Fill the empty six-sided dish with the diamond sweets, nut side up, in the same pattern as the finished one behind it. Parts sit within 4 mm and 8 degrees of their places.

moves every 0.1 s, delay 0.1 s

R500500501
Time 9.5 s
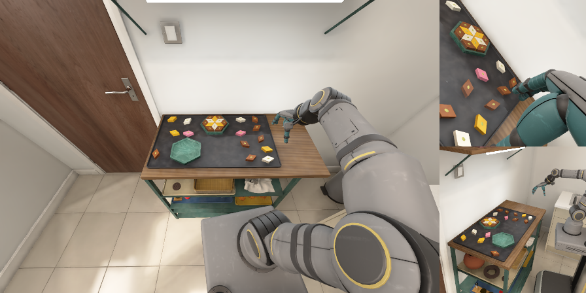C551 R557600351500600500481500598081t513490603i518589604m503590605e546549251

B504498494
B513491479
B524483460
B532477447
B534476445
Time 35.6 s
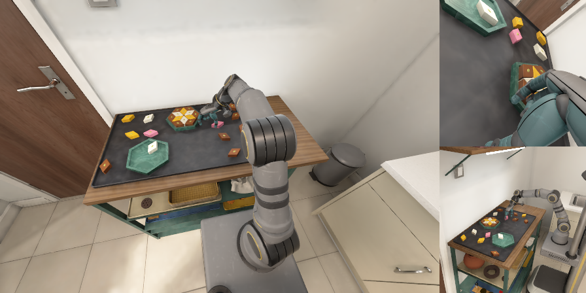C549 R490613380500600500402500519037t512505605i512574605m505536562e522552300

R585500516500476500500
R578500513500478500500
R566500509500482500500
R554501506499486500500
R538503504499490500500
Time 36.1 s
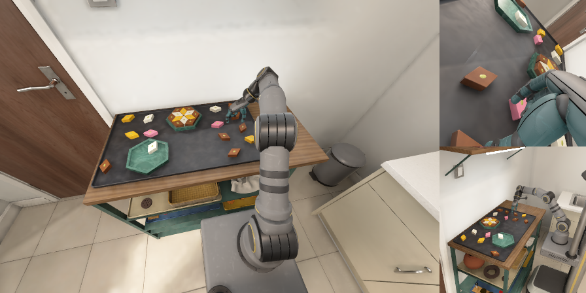C549 R520613386500600500400500490037t512505605i512574605m505536562e531560314

R524505502
R512505501500496499500
hold
hold
R501500500500500500500
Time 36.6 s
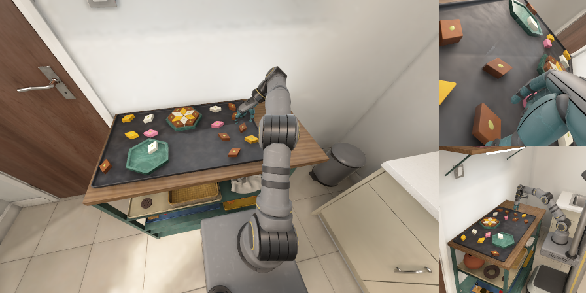C549 R528615387500600500401500483037t512505605i512574605m505536562e535565318

R500500500
hold
R500501500t500501500i500496500
R500506500t500503500i500494500
R500512500i500494500
R500517500t500503500i500494500
R500519500500501500500t500503500i500495500
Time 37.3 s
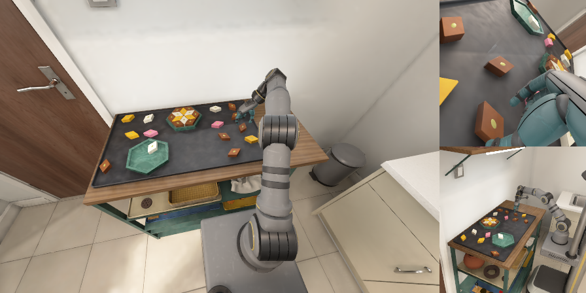C549 R528617387500600500401500483032t512507605i512568605m505536562e535565318

R500517500t500503500i500495500
R500514500t500503500i500495500
Rt500504500i500496500
Rt500504500i500495500
Rt500504500i500496500
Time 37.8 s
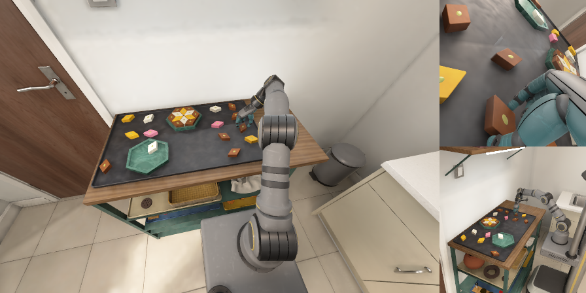C549 R528622387500600500401500484025t512512605i513562605m505536562e535565319

Rt500505500i500496500
Rt500505500i500496500
R500499500t500501500i500498500
R500493500t500504499i500496499m500500499
R499486500t501505499i501495499m500500497
R493475499t501507499i501494499
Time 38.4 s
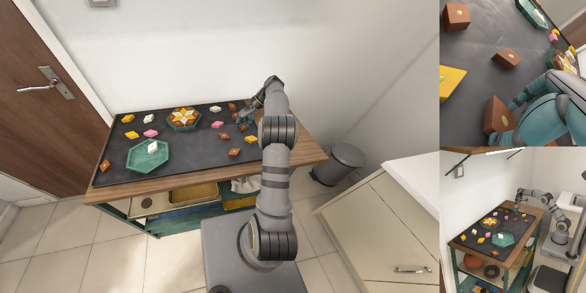C549 R528622387500600500401500484020t513515605i513558605m505536562e535565319

R483468498500499500500m500500497
R462471495t500506499m500500497e483490491
R440480491
R421490485500498500500m500500498
R409496479
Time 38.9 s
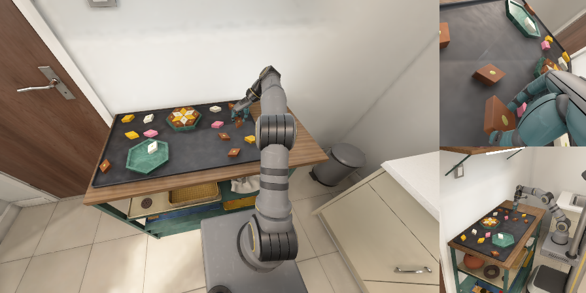C549 R519613386500600500401500483018t513516604i513558605m505537558e532562316

R404498471500498500500
R402499465500498501500
R404499457500498501500
R407499452500498501500
R411499445500498500500
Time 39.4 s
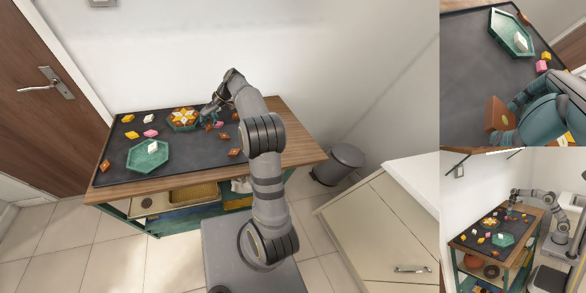C549 R484612376500600500402500481018t513516604i513558605m505537557e521556307

R415499441500498500500
R423500439
R432499440500498501500
R445499446
R457500455
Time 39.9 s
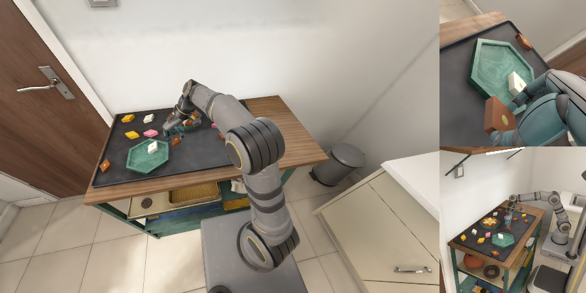C549 R452612354501600500402501478018t513516604i513558605m505537557e515551296

R471504468
R483507480e494499492
R492507490
hold
hold
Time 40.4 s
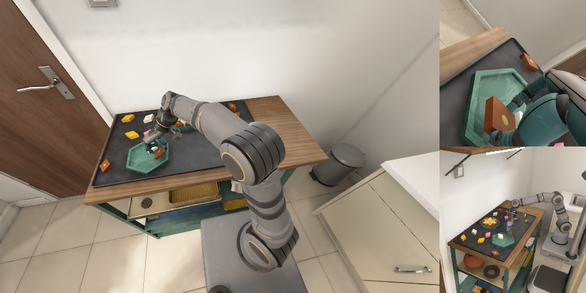C549 R440614342500600500403500478018t513516604i513558605m505537557e513550291

hold
hold
R500505501
R500509501500501500500
R500513501
R500514500
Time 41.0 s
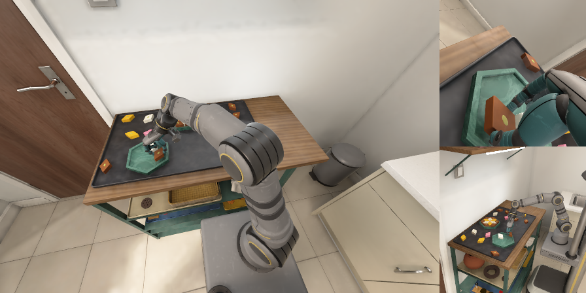C549 R439615342500600500403500478018t513516604i513558605m505537557e513550291

R500512500500501500500
R500509500
R501506500
R502503500
hold
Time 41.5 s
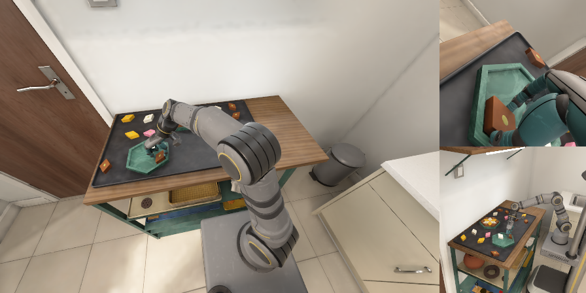C549 R439620341500600500402500479018t513516604i513558605m505537557e512551292

hold
hold
R501499500499500500500t500504500i500495499m500500499
Rt500501500i500498500
Rt500499500i500501500m500500501
R501500501t500499500i500502500m500500501
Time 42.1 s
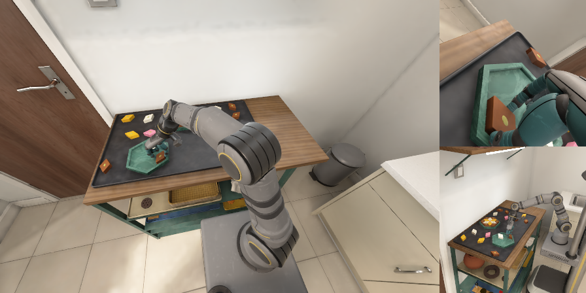C549 R440620341500600499402500479019t513516605i513558605m505537556e512551292

Rt500498500i500502500
R501499501t500498500i500503500
R501493501t500495500i500507500m500500501
R502487501t500490500i500512500m500500503
R507481508500504500500i500512500m500500504
R515479516499509500500t500494500i500508500m500500504
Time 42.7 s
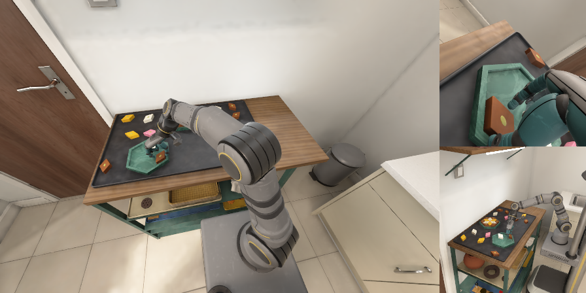C549 R440619341500600499402500479028t512511605i513566606m505536558e512551292

R528483531498517500500
R540489543496524500500
R551495554495530500500m500500501
R559498561494534500500
R565499564494537501500
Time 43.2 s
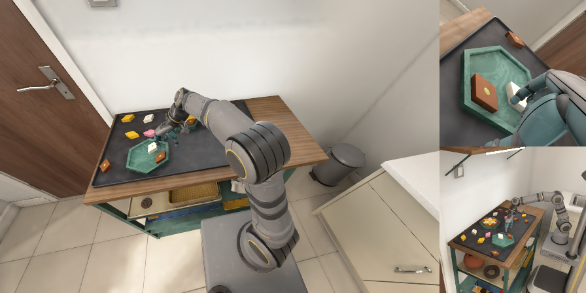C549 R450613352500600496400500500038t512505605i513573606m505536562e516549292

R569499565494538502500
R572500564494538502500
R574500563494538503500
R576500562494538503500
R577500560495538504500
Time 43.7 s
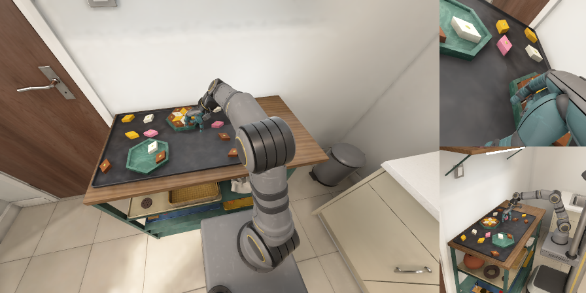C549 R475613376494599489412500547038t512505605i513573606m505536562e520551297

R579500558496538504500e507511523
R580500555496538505500
R577500551497536505500
R572500546497533505500
R562500538498528504500
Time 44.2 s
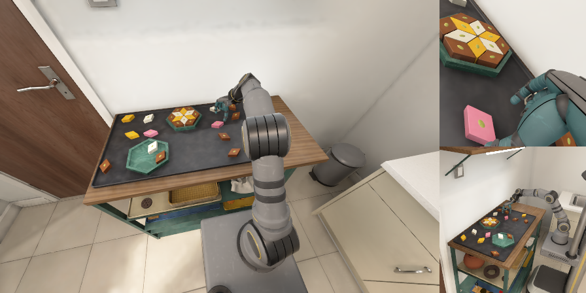C549 R503613398482598488445500583038t512505605i513573606m505536562e523555306

R551501530499523503500
R536503520500516502500
R523505513500511501500
hold
R506503503
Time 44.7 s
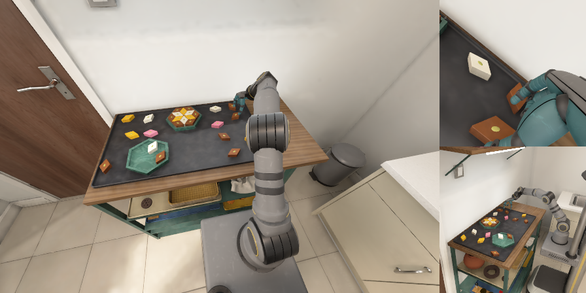C549 R522614409475597492471500596038t512505605i513573606m505536562e527559313

hold
R501501500
hold
hold
hold
hold
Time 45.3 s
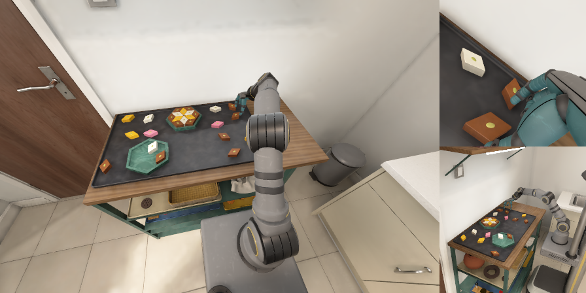C549 R523615410475597493474500596038t513505605i513573606m505536562e527560313

hold
R499500499
hold
hold
R500499500
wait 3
R499506500t500504500i500496500
R498513500
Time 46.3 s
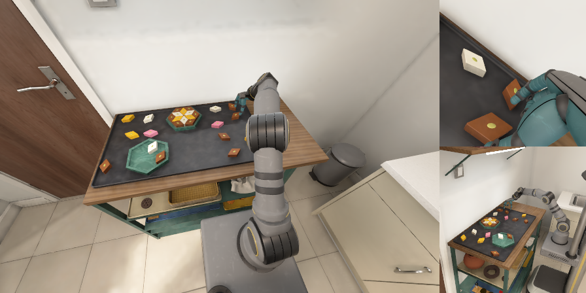C549 R523615410475597493474500596038t513505605i513573606m505536562e527560313

R496519499t500504500
R496520499t500504500i500496500
R496517499i500496500
R497513500t500504500i500496500
R499509500500501500500t500504500i500495500
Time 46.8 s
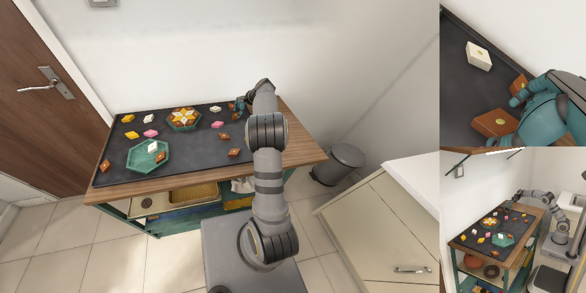C549 R522621409475597493473500596030t513510605i513568606m505536562e526560313

Rt500504500i500495500
Rt500504500i500494500
R500500500t500504500i500494500
Rt500504500i500494500
Rt500504500i500494500
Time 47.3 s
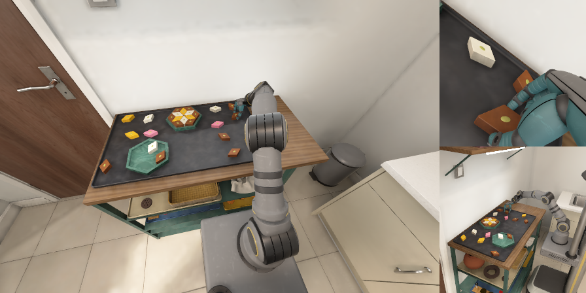C549 R521623409475597493474500597021t513515605i513561606m505536562e526560313

Rt500502499i500496499
R500498500t500506499i501494498m500500498
R500493500m500500497
R500485499t501508499i501494499
R496474497m500500497
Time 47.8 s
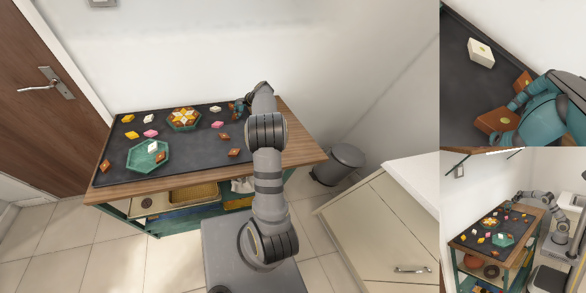C549 R521622409475597493474500597019t513516604i513558605m505536560e526560313

R488466494500502500500m500500497
R469468485500505500500
R450476475500508500500e479478464
R432486466500511500500e475476455
R421493460500513500500t500506499i501493498m500501499e476478451
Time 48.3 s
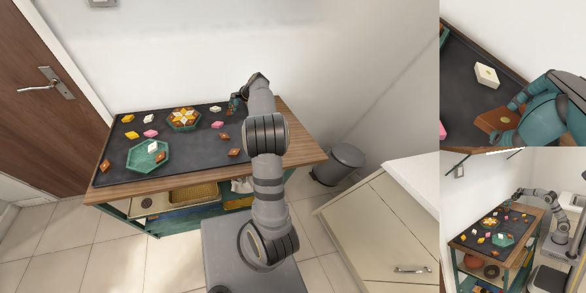C549 R512612405475597495479500598018t513517604i513558606m506536557e523556307

R415497456500514500500e478483452
R412499455500514501500e478488456
R410500454500514501500e475494460
R410500454500514501500e469499464
R409500454500514500500
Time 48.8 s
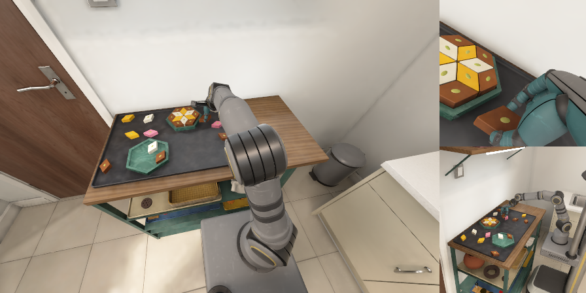C549 R480611389474597499497500600018t513517604i513557605m506537556e514549290

R409499454500514500500
R409498454500514500500
R410498454501514501500
R415499456501514501500
R422500460501513501500
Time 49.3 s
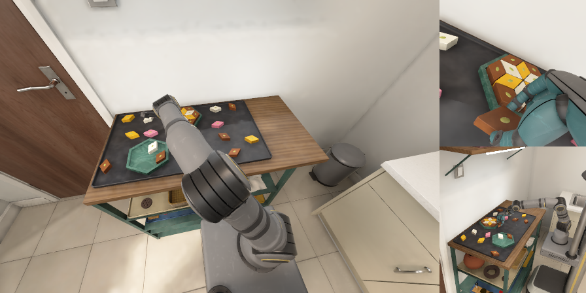C549 R446611372475597504516500599018t513516604i513557605m506537556e498554279

R434502466500511501500
R448505473500508501500
R465509482500505500500
R481511490500503500500
R492509496
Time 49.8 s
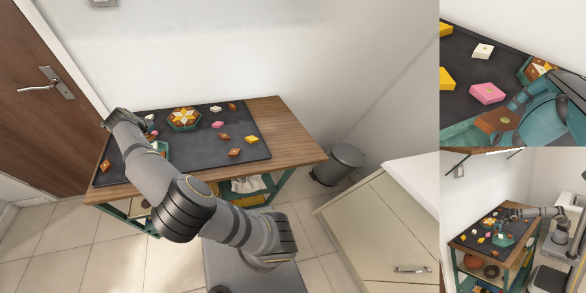C549 R424613361475597508528500596018t513516604i513557605m506537556e485564274

hold
hold
R500500500
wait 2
R501501501
R501502502
